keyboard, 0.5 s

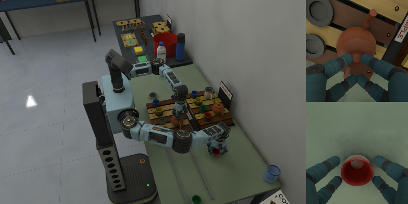R 349 1194 765, 0 100 0, 100 0 -6, 50, tips 18 -33 131, 19 33 131, -19 33 131, -19 -33 131. L 133 1082 975, 0 100 0, 83 0 56, 10, tips 18 13 131, 19 -13 131, -19 -6 129, -19 6 129. Base. Camera 2072, -3 70 72, 100 4 0

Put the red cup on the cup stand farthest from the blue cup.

R> a1 f1 x30 thumb 0 7 -1 index 0 -9 -2 middle 0 -9 -2 ring 0 9 -2 L> d1 f1 z16 thumb 0 19 2 index 3 -23 4 middle 0 -16 3 ring 0 17 3
